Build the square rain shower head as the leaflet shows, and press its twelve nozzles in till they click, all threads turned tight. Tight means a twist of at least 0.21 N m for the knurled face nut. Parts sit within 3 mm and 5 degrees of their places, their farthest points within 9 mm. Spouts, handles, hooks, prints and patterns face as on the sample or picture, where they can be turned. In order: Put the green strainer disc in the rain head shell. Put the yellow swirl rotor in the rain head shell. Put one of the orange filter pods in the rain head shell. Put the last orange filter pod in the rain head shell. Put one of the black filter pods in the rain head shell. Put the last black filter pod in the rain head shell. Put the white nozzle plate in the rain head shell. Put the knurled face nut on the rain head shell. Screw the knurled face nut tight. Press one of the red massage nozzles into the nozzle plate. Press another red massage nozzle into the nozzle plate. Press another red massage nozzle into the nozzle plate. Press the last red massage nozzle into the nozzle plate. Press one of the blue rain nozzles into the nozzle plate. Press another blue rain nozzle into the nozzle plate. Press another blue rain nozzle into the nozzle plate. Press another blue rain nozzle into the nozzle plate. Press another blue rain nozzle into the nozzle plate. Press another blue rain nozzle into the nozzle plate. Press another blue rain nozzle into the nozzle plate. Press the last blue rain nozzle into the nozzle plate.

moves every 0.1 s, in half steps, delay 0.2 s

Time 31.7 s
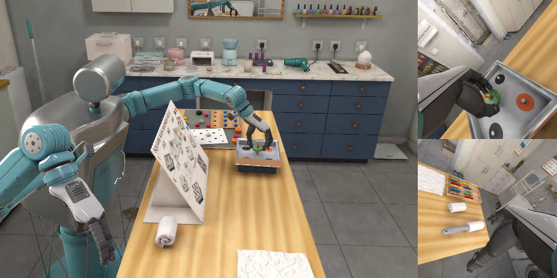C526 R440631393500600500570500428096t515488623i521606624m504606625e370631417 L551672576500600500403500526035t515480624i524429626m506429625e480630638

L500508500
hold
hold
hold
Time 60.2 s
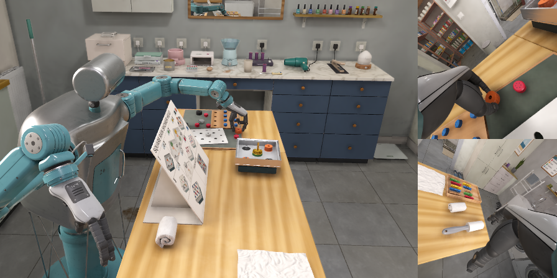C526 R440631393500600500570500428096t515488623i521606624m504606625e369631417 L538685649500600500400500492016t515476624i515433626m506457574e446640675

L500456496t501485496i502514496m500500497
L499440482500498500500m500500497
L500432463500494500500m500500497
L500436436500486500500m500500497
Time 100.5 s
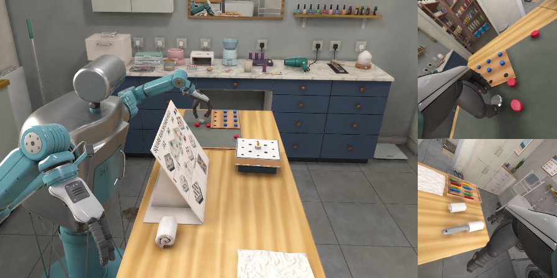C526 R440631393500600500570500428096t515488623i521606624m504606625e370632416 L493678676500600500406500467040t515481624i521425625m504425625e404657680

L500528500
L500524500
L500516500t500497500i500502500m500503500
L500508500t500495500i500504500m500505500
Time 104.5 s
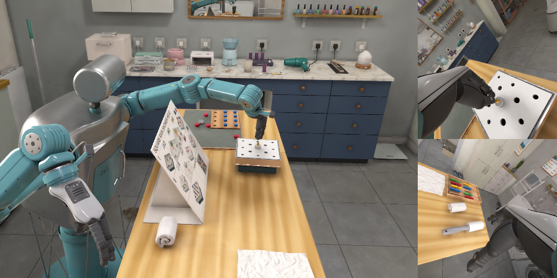C526 R440631393500600500570500428096t515488623i521606624m504606625e370632416 L551660576499600501457500410000t515459624i521449625m504451625e484618599

hold
hold
L494492510500502500500t501499499i500501499m500498500
L488484523500506500500t500508500i500491501m500488501
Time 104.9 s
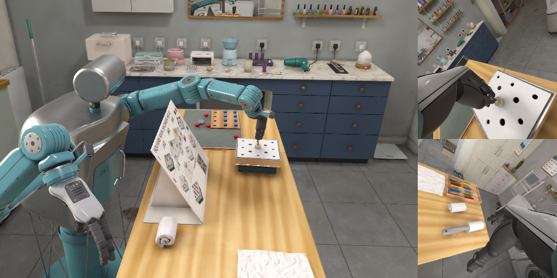C526 R440631393500600500570500428096t515488623i521606624m504606625e370632416 L551660576500600501457500410000t515459624i521449625m504451625e484619599

L478484542498510501500t500518500i501479501m500480500
L466490558498512501500t500521500i500478500m500478500
L456496576500516500500
L447502590500520500500t500508500i499493499e468492631
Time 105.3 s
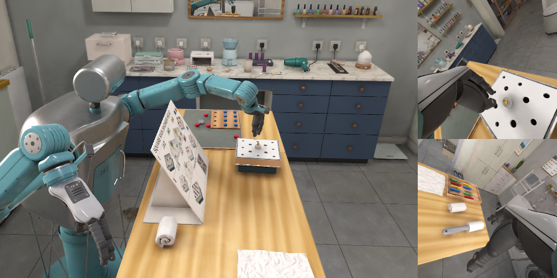C526 R440631393500600500570500428096t515488623i521606624m504606625e370632416 L548657582500600500452500412018t515470624i522436626m504437625e484616608

L444508596500522500500e457498630
L442510597500522500500
L444514596499522503500
L444510596499522503500
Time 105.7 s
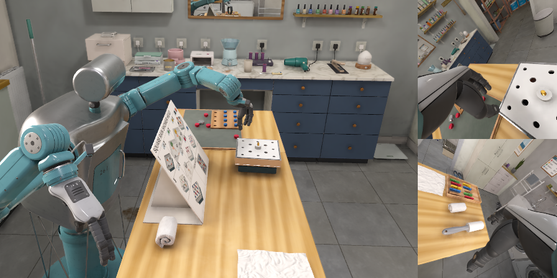C526 R440631393500600500570500428096t515488623i521606624m504606625e370632416 L537658601501600500440501420040t515481624i521426625m504426625e477615635

L444510596501522502500
L444512596501522502500
L445512598501522502500
L443512599501520502500
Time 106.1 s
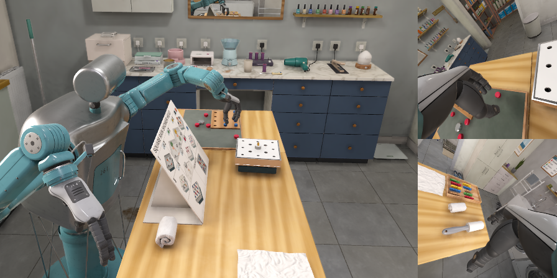C526 R440631393500600500570500428096t515488623i521606624m504606625e370632416 L525660621501600500428500431040t515481624i521426625m504426625e463621659

L444510596500520500500
L444512596500522500500
L445512598501522502500
L445514598501522502500
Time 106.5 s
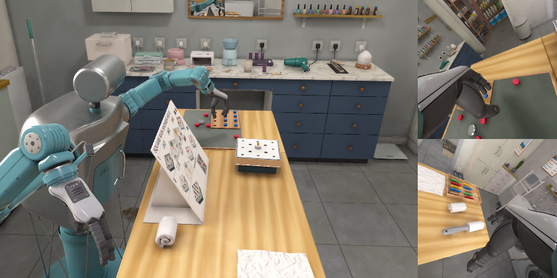C526 R440631393500600500570500428096t515488623i521606624m504606625e370632416 L513662642501600500418501443040t515481624i521426625m504426625e444635675

L444518596500522500500
L447526592500520500500
L454536581501518502500
L463544565501514502500e436548493
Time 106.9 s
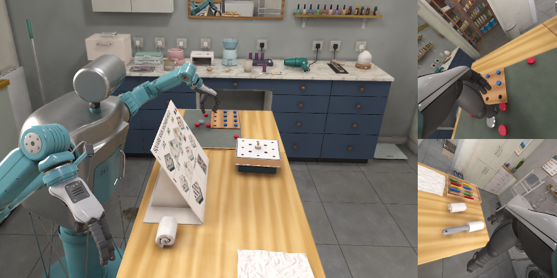C526 R440631393500600500570500428096t515488623i521606624m504606625e370632416 L501666663501600500410501457040t515481624i521426625m504426625e423651681

L476546543500510500500e457540490
L486542524500506500500
L494530510
L498518504
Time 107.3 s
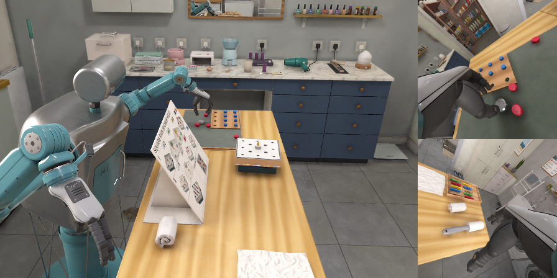C526 R440631393500600500570500428096t515488623i521606624m504606625e370632416 L494675675500600500406500466040t515481624i521426625m504426625e409661680

hold
hold
hold
L499500494
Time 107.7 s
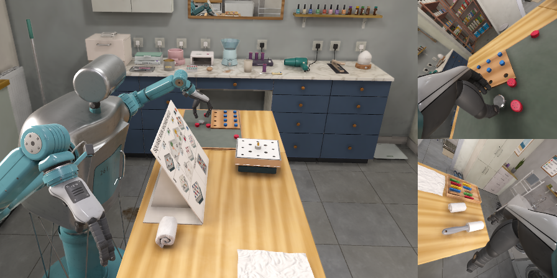C526 R440631393500600500570500428096t515488623i521606624m504606625e370632416 L494678676500600500406500466040t515481624i521426625m504426625e407663679

L497500490
L497500490
L498502492
L500510496
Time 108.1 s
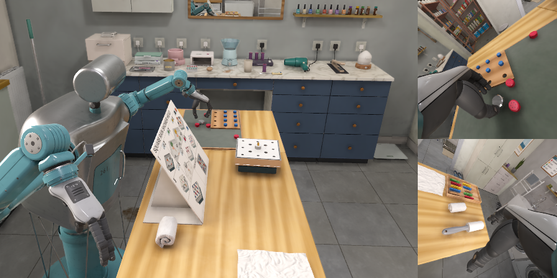C526 R440631393500600500570500428096t515488623i521606624m504606625e370632416 L493678674500600500406500466040t515481624i521426625m504426625e406663679

L499518498
L500526500
L500528500
L500524500
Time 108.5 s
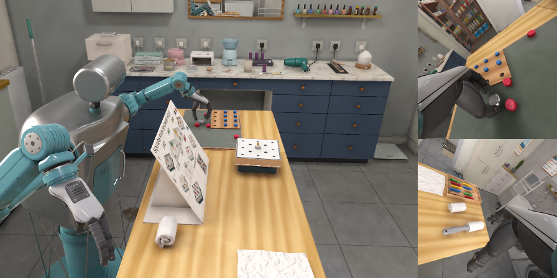C526 R440631393500600500570500428096t515488623i521606624m504606625e370632416 L493681674500600500406500466040t515481624i521426625m504426625e405663679

L500516500t500496500i500503500m500503500e498508497
L500508500t500494500i500505500m500505500
hold
Lt500495500i500505500m500505500
